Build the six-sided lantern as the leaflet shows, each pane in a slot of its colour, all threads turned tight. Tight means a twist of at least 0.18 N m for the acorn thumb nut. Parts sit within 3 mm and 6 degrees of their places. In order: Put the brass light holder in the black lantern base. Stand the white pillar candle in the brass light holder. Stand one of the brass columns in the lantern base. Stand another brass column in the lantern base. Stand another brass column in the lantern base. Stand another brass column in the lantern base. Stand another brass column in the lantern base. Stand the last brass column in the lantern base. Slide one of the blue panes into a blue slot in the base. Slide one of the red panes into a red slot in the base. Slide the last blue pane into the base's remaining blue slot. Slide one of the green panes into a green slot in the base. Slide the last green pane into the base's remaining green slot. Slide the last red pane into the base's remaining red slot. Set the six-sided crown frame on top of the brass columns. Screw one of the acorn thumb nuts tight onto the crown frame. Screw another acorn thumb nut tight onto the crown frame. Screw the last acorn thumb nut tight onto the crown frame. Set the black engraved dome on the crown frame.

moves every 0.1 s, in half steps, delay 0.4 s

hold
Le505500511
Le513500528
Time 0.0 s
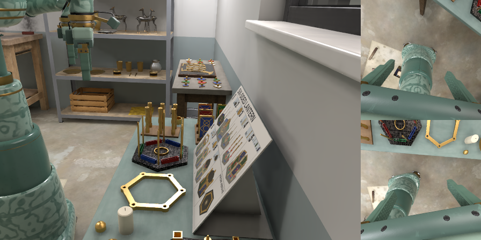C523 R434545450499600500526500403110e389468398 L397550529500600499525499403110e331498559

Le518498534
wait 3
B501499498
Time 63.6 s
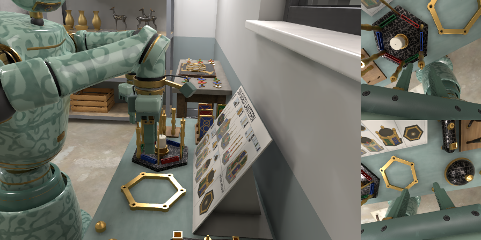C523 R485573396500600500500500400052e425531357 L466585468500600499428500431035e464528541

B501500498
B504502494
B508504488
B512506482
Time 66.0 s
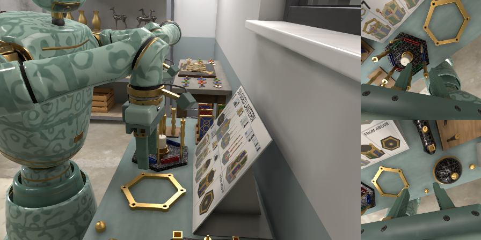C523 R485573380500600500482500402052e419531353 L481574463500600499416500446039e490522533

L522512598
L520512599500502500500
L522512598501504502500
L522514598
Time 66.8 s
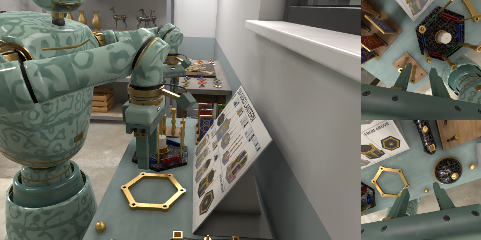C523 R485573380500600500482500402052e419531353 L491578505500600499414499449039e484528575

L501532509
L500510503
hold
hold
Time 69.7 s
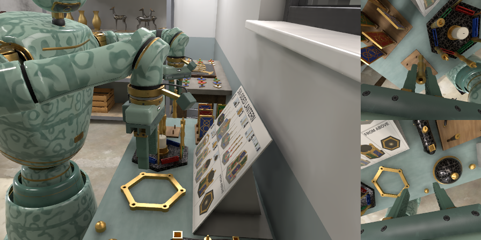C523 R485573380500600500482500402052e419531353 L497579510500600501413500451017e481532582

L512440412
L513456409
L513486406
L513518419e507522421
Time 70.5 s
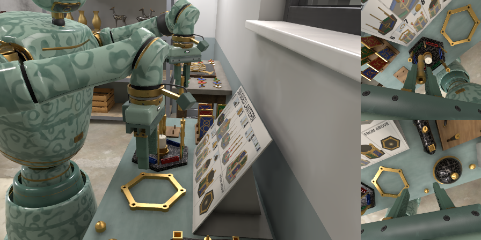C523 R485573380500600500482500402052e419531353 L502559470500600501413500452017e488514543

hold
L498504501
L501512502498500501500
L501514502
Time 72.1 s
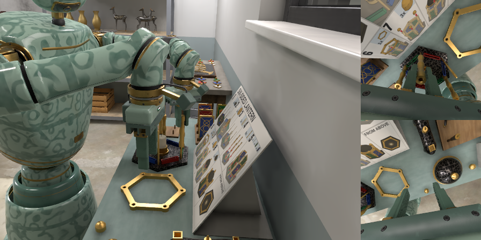C523 R485573380500600500482500402052e419531353 L503591466499600500413499451017e492536537

hold
hold
hold
L498504501503500500521
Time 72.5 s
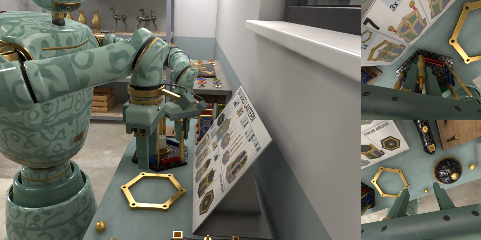C523 R485573380500600500482500402052e419531353 L503602465500600499413499451018e491544538

hold
L498502501500500500500
hold
L500480500
L500452500
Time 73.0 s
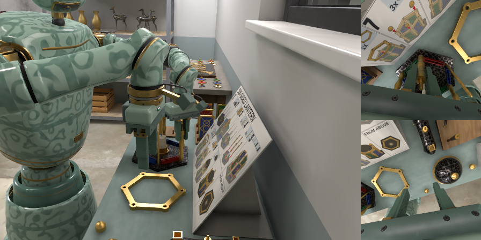C523 R485573380500600500482500402052e419531353 L503602465500600500413500451022e491544537

L498422501e501456502
L496402505
L489408525
L476436559
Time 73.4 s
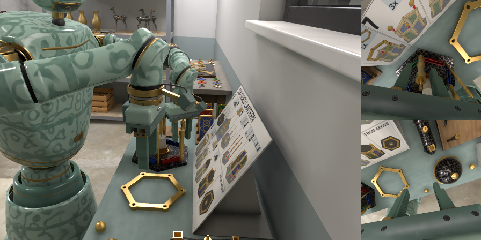C523 R485573380500600500482500402052e419531353 L503601466500600500413500451039e491543537

L467464586
L462486597
L459498600
L458502602
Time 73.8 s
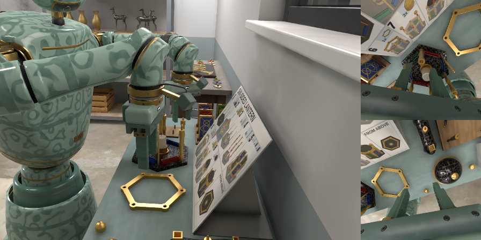C523 R485573380500600500482500402052e419531353 L502583468500600500413500452039e491532540

L458504605
L458504602e462512600
L459508600
L460520598501500502500
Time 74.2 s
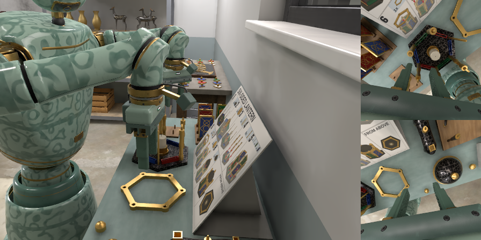C523 R485573380500600500482500402052e419531353 L495578488501600500412500452039e489527560

L467534581
L478552548
L489550523
L496524508500502500500
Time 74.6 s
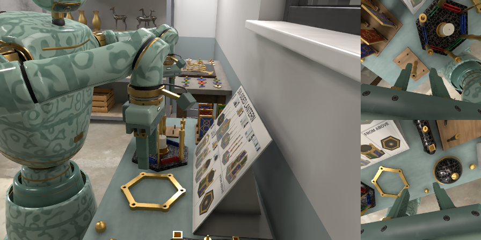C523 R485573380500600500482500402052e419531353 L486579510501600500413500452039e481529582

hold
L498498501500500500500
hold
L500510500
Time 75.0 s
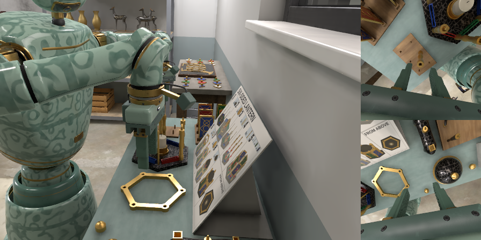C523 R485573380500600500482500402052e419531353 L482588522500600500412500452039e473536594

L500530500503500500500
L498546501
L498552501
L498548501
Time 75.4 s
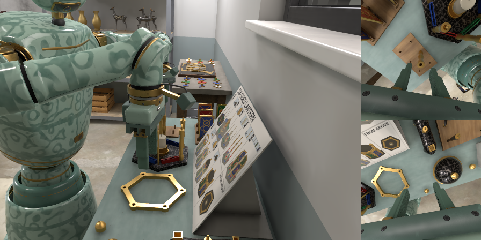C523 R485573380500600500482500402052e419531353 L482589522500600499412500452039e472536594

L498536501
L497522500
hold
hold
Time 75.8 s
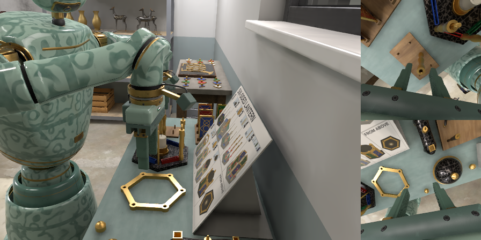C523 R485573380500600500482500402052e419531353 L482598522500600501412500452039e473541594

hold
L500500500500500500475
hold
hold
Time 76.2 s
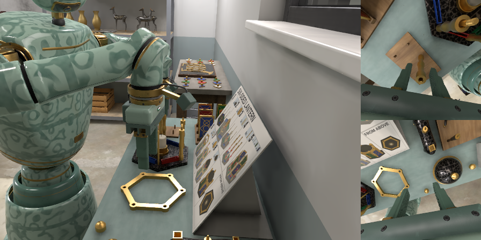C523 R485573380500600500482500402052e419531353 L481603522500600501412500452039e473544594

hold
L500486500
L500460500500500500494
L495434494
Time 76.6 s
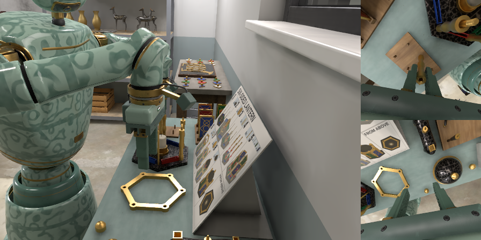C523 R485573380500600500482500402052e419531353 L481603522500600501412500452017e473544594

L487416479
L482410461500500500500
L476412443
L472422428
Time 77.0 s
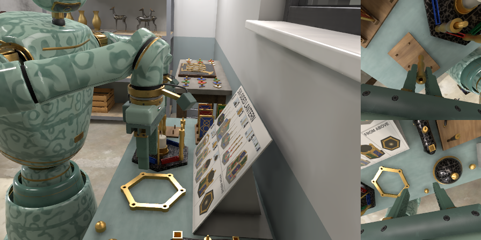C523 R485573380500600500482500402052e419531353 L482598522500600500412500452018e473542594

L473434416
L478444409
L485448405
L494456403e521464403
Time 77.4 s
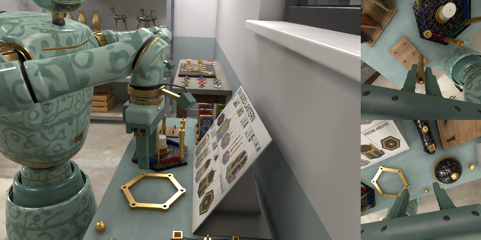C523 R485573380500600500482500402052e419531353 L477579512500600501412501452017e478530586

L504466400e516478404
L514470398498498501500e511486400
L526472400e503486406
L535482402
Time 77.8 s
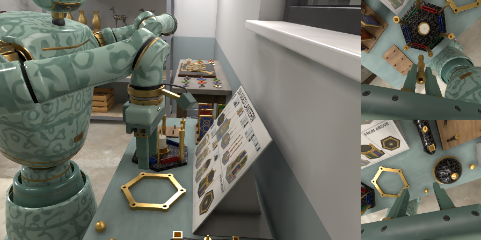C523 R485573380500600500482500402052e419531353 L473567492500600501412501452017e485516566

L543498407
L540522426
L528548457
L516548481
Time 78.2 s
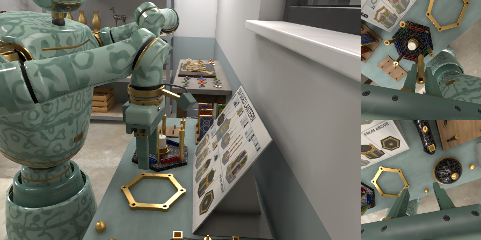C523 R485573380500600500482500402052e419531353 L477561470499600502413500451017e487512544

L506524495
hold
hold
hold
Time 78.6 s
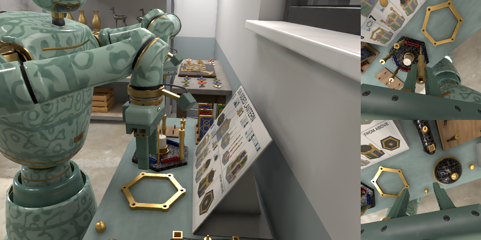C523 R485573380500600500482500402052e419531353 L483567457499600501413500451017e487516529

hold
L500502500
L501506502
L501510502
L498514501
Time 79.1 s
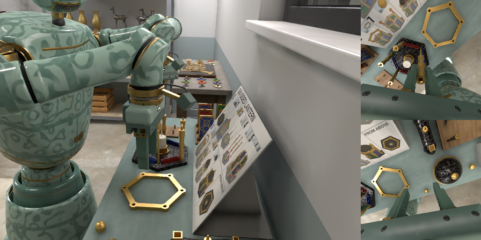C523 R485573380500600500482500402052e419531353 L484569456499600501413500451017e488518528

L497522500
L498532501
L498550501e507540500
L498564501e508552501
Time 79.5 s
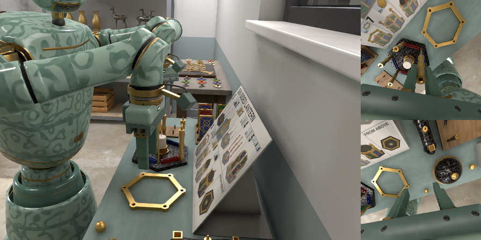C523 R485573380500600500482500402052e419531353 L484571456499600501413500451017e488519529

L498570501e506552498
L498572501e504552499
L498570501500500497500e502552499
L498568501e500548497
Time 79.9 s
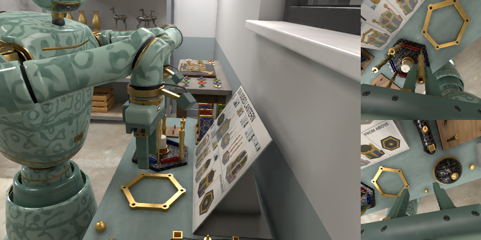C523 R485573380500600500482500402052e419531353 L484580456499600501413500451018e489525529

L498554501
L498534501
L498516501
hold
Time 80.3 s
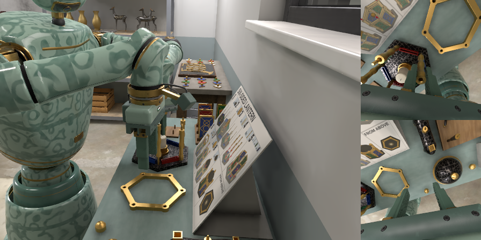C523 R485573380500600500482500402052e419531353 L484596456500600501413500451018e490536528

hold
hold
L500504503500500500510
L500504503500500500508
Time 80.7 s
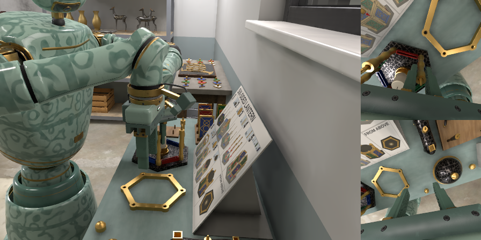C523 R485573380500600500482500402052e419531353 L484602456500600501413501451018e490542528

hold
hold
L499492498
L499468498
L500440500
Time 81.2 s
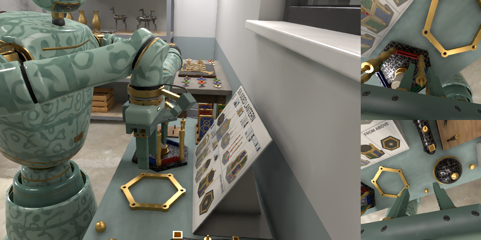C523 R485573380500600500482500402052e419531353 L484603456500600501413500451027e490542528

L501416502500498500500
L506406508500494500500
L523418528500480500500
L542440551500466500500
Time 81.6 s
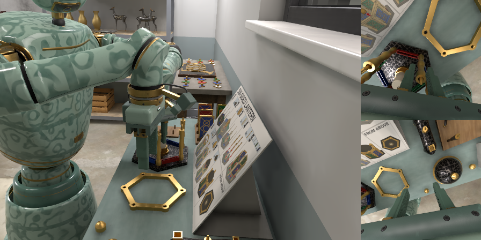C523 R485573380500600500482500402052e419531353 L484600456500600501413500451026e490540528

L557470567501460502500
L564494574501458502500
L567502578500458500500e500506572
L565504579500458500500
